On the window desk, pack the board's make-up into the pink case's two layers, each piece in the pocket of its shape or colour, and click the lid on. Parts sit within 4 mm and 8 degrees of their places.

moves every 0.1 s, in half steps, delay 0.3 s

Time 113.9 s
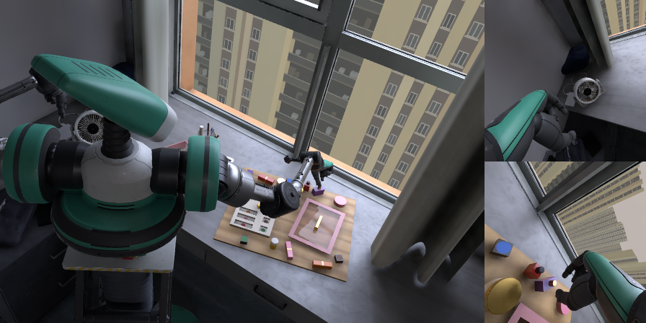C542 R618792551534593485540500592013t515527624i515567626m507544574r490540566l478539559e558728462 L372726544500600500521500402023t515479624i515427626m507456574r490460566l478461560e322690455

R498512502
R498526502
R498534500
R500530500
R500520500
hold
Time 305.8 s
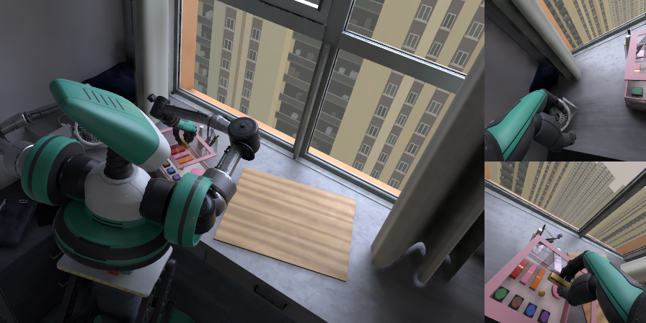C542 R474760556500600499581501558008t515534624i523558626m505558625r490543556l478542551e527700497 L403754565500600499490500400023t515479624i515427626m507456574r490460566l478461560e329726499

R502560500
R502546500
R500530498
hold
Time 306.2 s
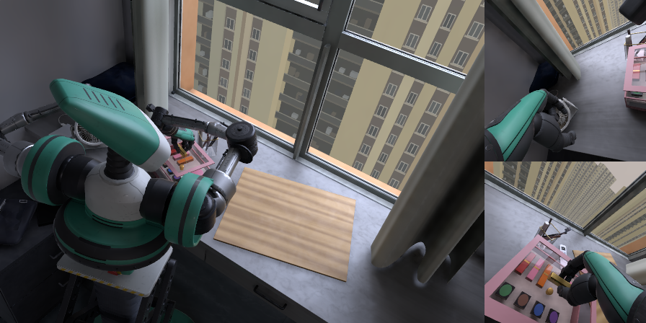C542 R474773556500600499581500559008t515534624i523558626m505558625r490543556l478542551e525705499 L403754565500600499490499400023t515479624i515427626m507456574r490460566l478461560e329726499

hold
hold
R500498502502502500500
R502500506
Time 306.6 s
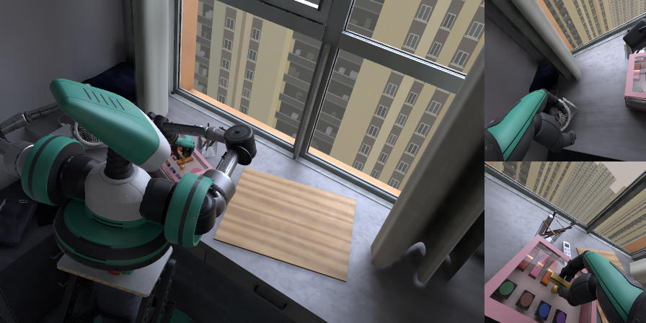C542 R474778556500600500581500559008t515534624i523558626m505558625r490543556l478542551e525707499 L403754565500600499490499400023t515479624i515427626m507456574r490460566l478461560e329726499

R502506504502502498500
R500510502
R500512500
R500512500
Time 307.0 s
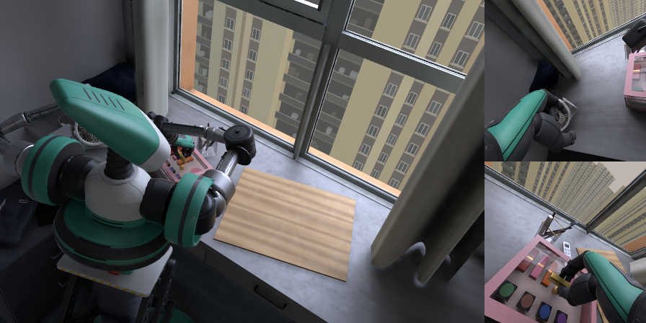C542 R474779557500600501581499558008t515534624i523558626m505558625r490543556l478542551e525708499 L403754565500600499490500400023t515479624i515427626m507456574r490460566l478461560e329726499

R500510500
R500508500
R500506498
R500504498
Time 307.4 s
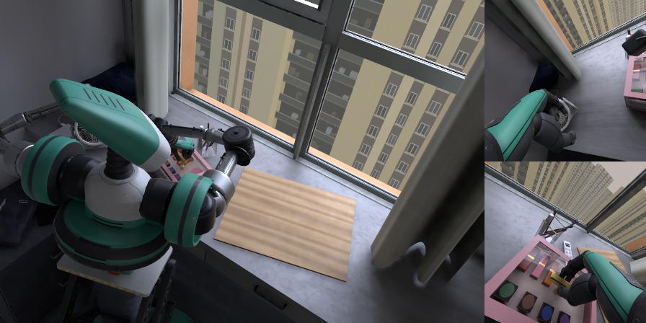C542 R474781557501600501581499558008t515534624i523558626m505558625r490543556l478542551e524709500 L403754565500600499490500400023t515479624i515427626m507456574r490460566l478461560e329726499

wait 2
R500504500
R500508500
R500512500
R500518500
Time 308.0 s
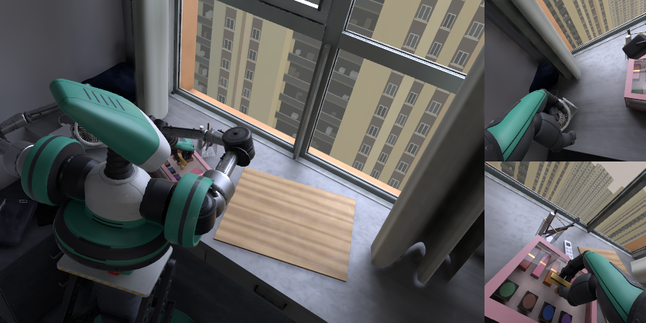C542 R474782557501600501581499558008t514534624i523558626m505558625r490543556l478542551e524710500 L403754565500600500490500400023t515479624i515427626m507456574r490460566l478461560e329726499

R500522500
R500526500498500500500
hold
R500524500
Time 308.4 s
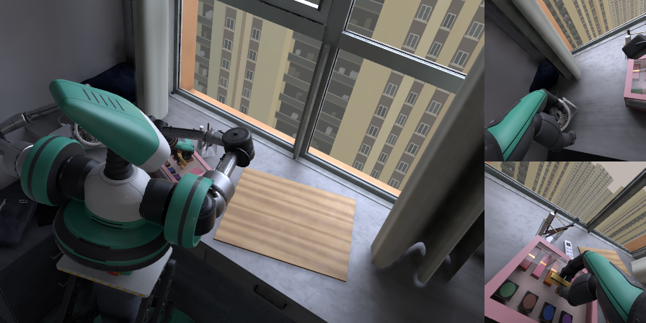C542 R474783557501600502581499558008t514535624i523558626m505558625r490543556l478542551e524710500 L403754565500600500490500400023t515479624i515427626m507456574r490460566l478461560e329726499

R500518500
R500510500
R500502500e496492502
R500496500
R500492500i499489496
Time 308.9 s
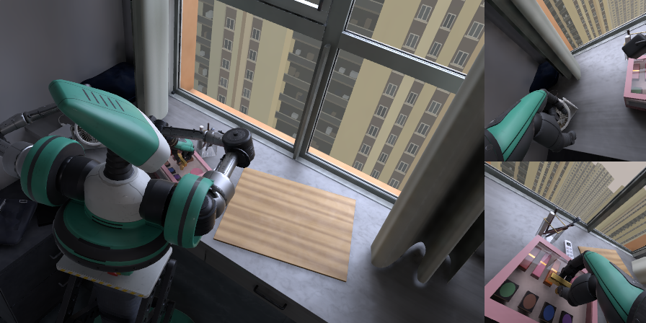C542 R474783557500600501582499558008t514535624i523558626m505558625r490543556l478542551e524711500 L403754565500600500490500400023t515479624i515427626m507456574r490460566l478461560e329726499

R500490500
hold
hold
Lt500501500i500498500m500500501
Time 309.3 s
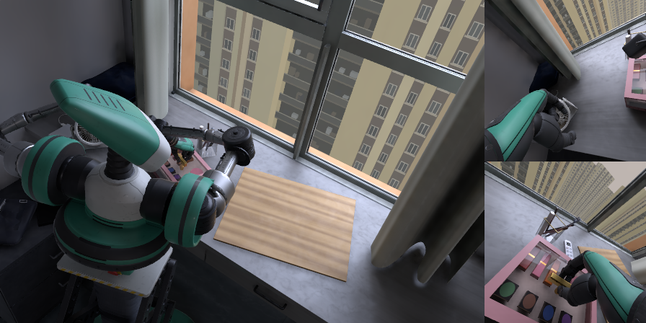C542 R474782557501600500581499558009t514534624i524558626m505558625r490543556l478542551e524709500 L403754565500600499490499400023t515479624i515427626m507456574r490460566l478461560e329726499

Lt500508501i501490501m499500511
Lt500519502i503480501m498486535
Lt500527499i506474499m497457547
Lt500523498m499443537
Lt500515497i506488498m502453516
Li504494499m503477502
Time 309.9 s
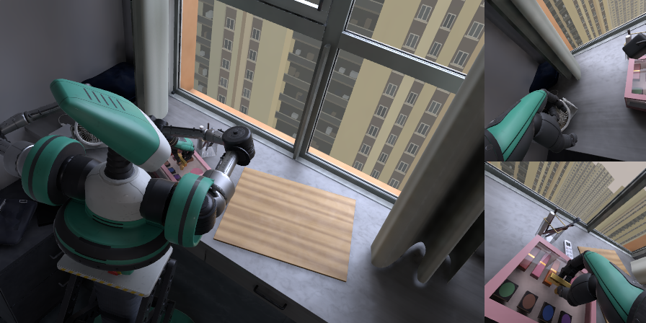C542 R474782557501600500581499558009t514534625i524558626m505558626r490543556l478542551e524709500 L403754565500600499490499400046t515492626i517411627m505451599r490460566l478461560e329726499

Lm502490499
Lm500496500
hold
hold
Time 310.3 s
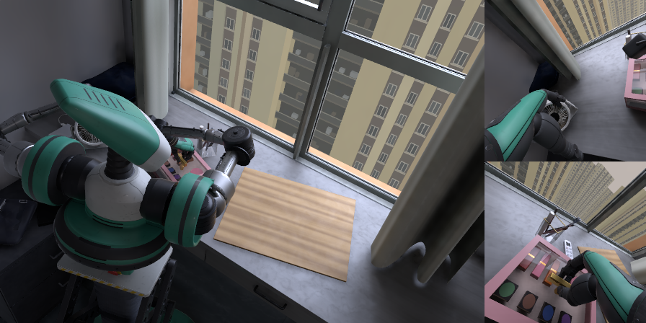C542 R474782557501600501581499558009t514534625i524558626m505558626r490543556l478542551e524709500 L403754565500600499490499400096t515511623i524395624m506397625r490460566l478461560e329726499

hold
Rt502515495i498492497m500493497 Lt500492502i500503501m500503500
Rt500504499i500498499m500498499 Lt500486502i500509501m500509500
Rt500499500i500501500m500501500 Lt500484501i500511500m500512500
Rt500499500i500501500m500501500 Lt500489500m500512500
Rt500499500i500502500m500502500 Lt500491500i500503498m500512500
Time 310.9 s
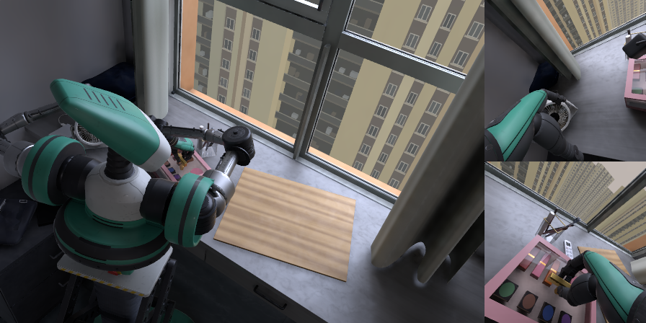C542 R474782557501600501581499558009t514534625i524558626m506558626r490543556l478542551e524709500 L403754565500600499490499400096t515508624i524398626m506396625r490460566l478461560e329726499

Rt500498500i500503500m500503500 Lt500489500i500505499m500512500
R500502498t501494500i500507500m500506500r500499502l500499501 Lt500487500i500511500m500512500
Rt501490500i500511500m500511500r500497503l500499503 Lt500490500i500512500m500512500
Rt501486500i500515500m500514500r500497505l501498506 Lt500491500i500512500m500512500
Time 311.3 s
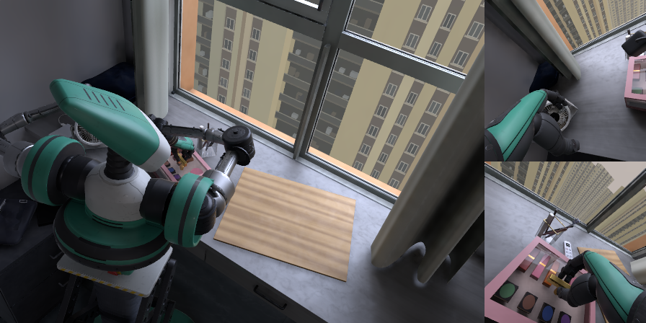C542 R474781557501600501581499558013t514531625i524560626m506560626r490543556l478542551e524709500 L403754565500600500490500400068t515492625i524408625m506411625r490460566l478461560e329726499

Rt500488500i500513500m500513500r500499506l500500504 Lt500491500i500512500m500512500
Rr500500505l500500502 Lt500492500i500512500m500505500
Rm501504499r500499503l500500502 Lt500496500i500505500m500505500
Rr500500502 Lt500500499m500501500
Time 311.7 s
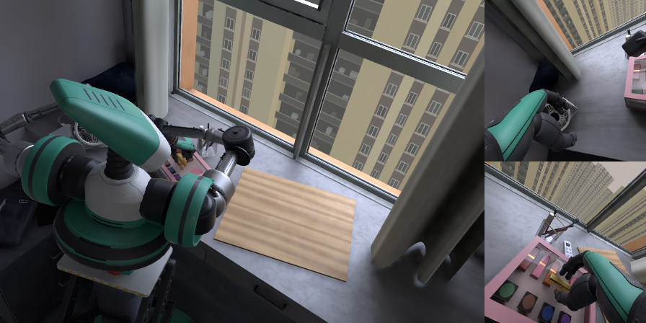C542 R474782557501600501581499558038t515520625i524574626m506573626r490540560l478540555e524709500 L403754565500600499490499400040t515479625i524423626m506427626r490460566l478461560e329726499

Rr500500502 Lt501495498i500502499m500505499r500500499l500500499
Rl500500502 Lt500499500i500503500m500501500r501500500l501500500
Lt500496499m500502499r500500499
Lt500495499i500502499m500502499r500500497l501500497
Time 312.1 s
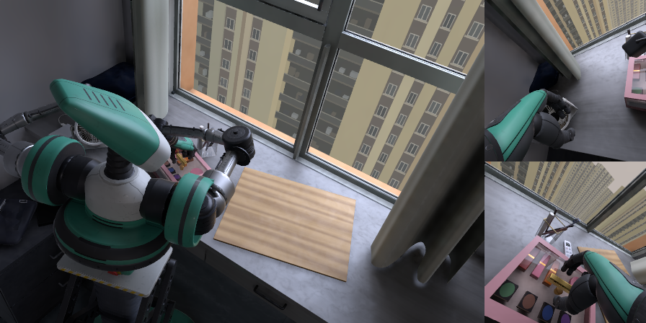C542 R474782557501600501581499558049t515514625i524579626m507579625r490540565l478540557e524709500 L403754565500600499490500400027t515473624i524431625m506433625r490460566l478461559e329726499

Rl501499501 Lt500501500i500501500m500499500r500500501l500500501
Lt500503501r500500501l500500501
hold
hold
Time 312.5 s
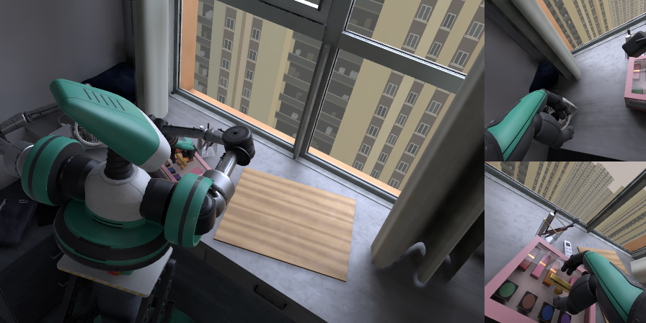C542 R474782557501600501581499558050t515514625i524579626m507579625r490540566l478540559e524709500 L403754565500600499490500400019t515469623i524434625m506435624r490460564l479461558e329726499

R500502500
hold
R500484498
R502460496
R511436491
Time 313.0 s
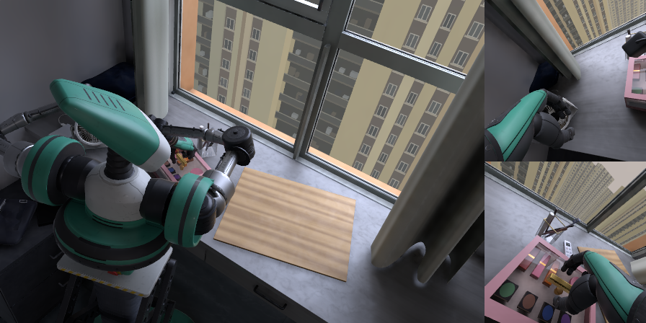C542 R474782557501600501581499558050t515514625i524579626m507579625r490540566l479539560e524709500 L403754565500600499490500400024t515472624i524434625m506433625r490460566l479461560e329726499

R524426480500496500500 L504496498
R545424463498494500500e559456462 L516488497500506500500
R562432451498490500500e576458448 L533480494500512500500
R573442441500490502500e583464436 L557480492500520500500
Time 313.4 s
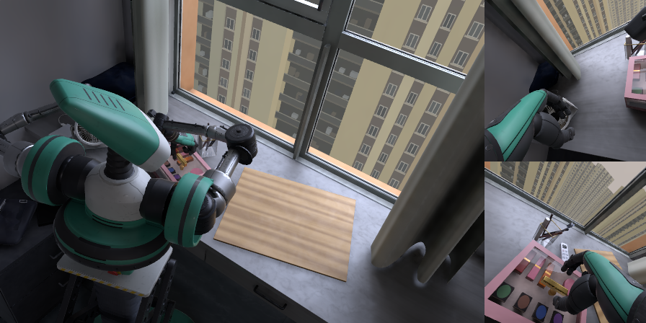C542 R476771555501600501581499559050t515514625i524579626m507579625r490540566l479539560e528704498 L403754565500600499490499400024t515472624i524434625m506433625r490460566l479461560e329726499

R579452436500488502500 L577488490500524500500
R581460434498488500500 L587496489502528500500
R583466434498488500500 L591500489502530500500
R583470432498488500500e576494396 L591504489500532500500
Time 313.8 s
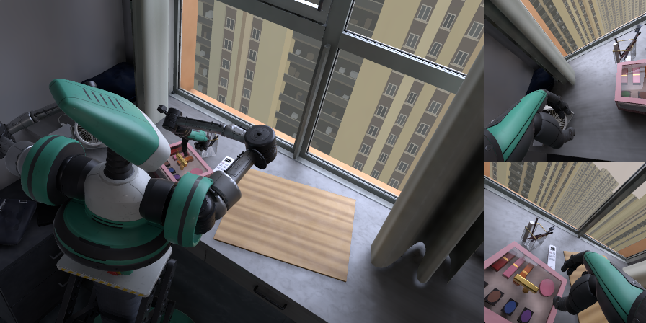C542 R490759544500600501577499564050t515514625i524579626m507579625r490540566l479539560e544697485 L413751564500600499478499402024t515472624i524434625m506433625r490460566l479461560e335731506

R586474430498488500500 L591508487500532500500
R586480428498486500500 L589512487500530500500
R586486430498486500500 L589514487502530500500
R579492436500488498500 L589516489502530498500
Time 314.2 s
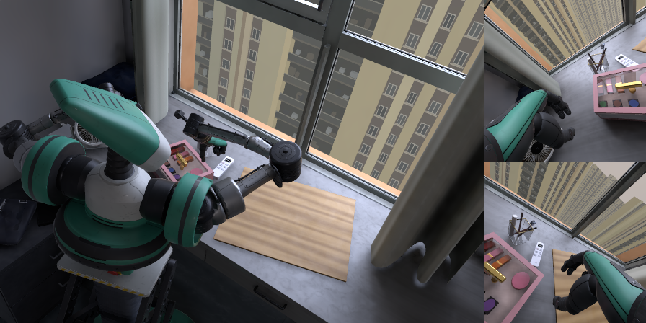C542 R507753531500600501571500571050t515514625i524579626m507579625r490540566l479539560e560697465 L431752562500600499458499409024t515472624i524434625m506433625r490460566l479461560e347738516

R568500445500490498500 L589518489500530498500
R549510460 L587522489500530500500
R532516474498496500500 L585528491500530500500
R515512487 L583534490502530498500
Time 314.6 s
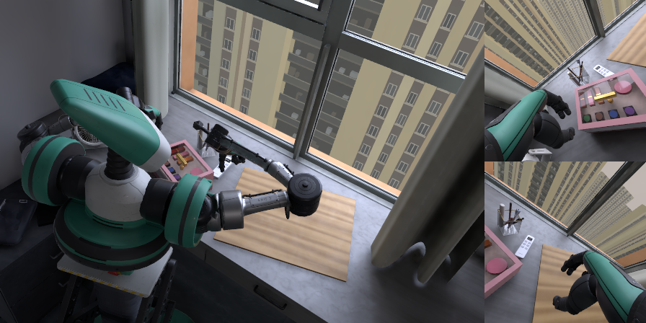C542 R523751518500600501564499576050t515514625i524579626m507579625r490540566l479539560e570705439 L450755560500600500440500420024t515473624i524434625m506433625r490460566l479461560e359742522

L579540490500528498500
L569548491500524498500
R500500500 L555554494500518498500
L530552496
